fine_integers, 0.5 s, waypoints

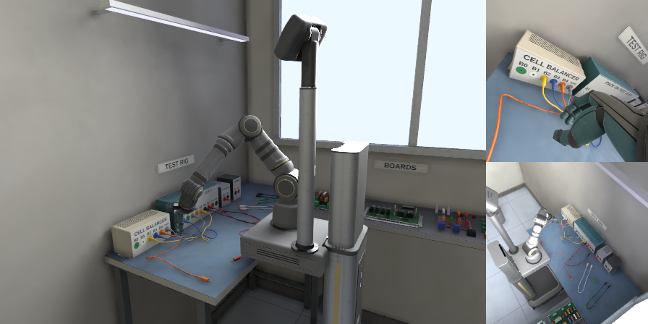R 419 231 103, 2 12 -99, 82 -58 -5, 19, tips 12 23 105, 18 55 105, 4 55 106. Base. Camera -374 1068 625, 50 -84 -22, -86 -51 -2
41930,23148,10282,-27024,-13960,-1067,1935,1209,2337,10452,1809,5526,10496,396,5537,10569,0,0,0

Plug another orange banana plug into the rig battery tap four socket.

37329,26145,10296,-21290,-21554,-594,1981,1220,2328,10455,1812,5532,10495,398,5544,10566,-6,-2,1
